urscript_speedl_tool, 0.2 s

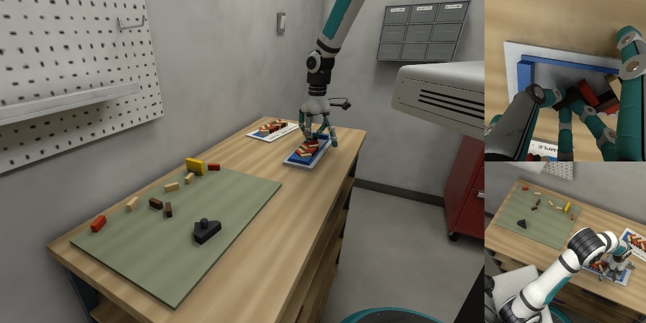R 246 345 887, 0 100 0, -97 0 -24, 10, tips 0 -13 147, 93 -30 143, 8 10 147, -7 10 147, -93 -30 143. Base. Camera 1207, -1 45 90, 100 3 0

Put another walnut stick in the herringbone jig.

speedl(in_tool([0.039, 0.019, 0.017, 0.00, 0.00, 0.00]), a=5)
rq_move(255)
set_thumb([0.000, 0.000, 0.000])
set_index([0.000, 0.000, 0.000])
set_middle([0.000, 0.000, 0.000])
set_ring([0.000, 0.000, 0.000])
set_little([0.000, 0.000, 0.000])
set_base([0.000, 0.000, 0.00])
